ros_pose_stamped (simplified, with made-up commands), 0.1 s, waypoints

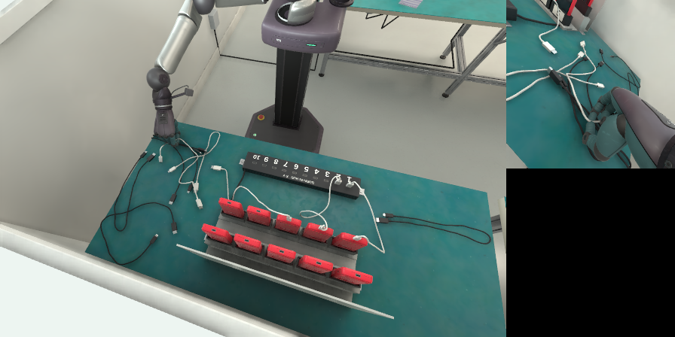R 552 -333 5, 8 5 -100, 96 28 9, 0, tips 18 38 105, 20 49 107, 7 45 63, -10 43 56, -22 41 51. Base. Camera 937 137 754, -42 -18 -89, -29 96 -6
pose: {position: {x: 0.5515, y: -0.3333, z: 0.0051}, orientation: {x: 0.598, y: 0.800, z: 0.043, w: 0.017}}
gripper: {position: 0.0000}
thumb: {thumb_x: 0.0178, thumb_y: 0.0375, thumb_z: 0.1049}
index: {index_x: 0.0195, index_y: 0.0495, index_z: 0.1071}
middle: {middle_x: 0.0068, middle_y: 0.0447, middle_z: 0.0626}
ring: {ring_x: -0.0100, ring_y: 0.0429, ring_z: 0.0560}
little: {little_x: -0.0217, little_y: 0.0414, little_z: 0.0512}
base: {forward: 0.0000, left: 0.0000, turn_left: 0.000}

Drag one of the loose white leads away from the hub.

pose: {position: {x: 0.5519, y: -0.3315, z: 0.0050}, orientation: {x: 0.601, y: 0.798, z: 0.042, w: 0.017}}
gripper: {position: 0.0003}
thumb: {thumb_x: 0.0182, thumb_y: 0.0444, thumb_z: 0.1020}
index: {index_x: 0.0215, index_y: 0.0405, index_z: 0.1010}
middle: {middle_x: 0.0067, middle_y: 0.0447, middle_z: 0.0630}
ring: {ring_x: -0.0101, ring_y: 0.0431, ring_z: 0.0558}
little: {little_x: -0.0211, little_y: 0.0406, little_z: 0.0514}
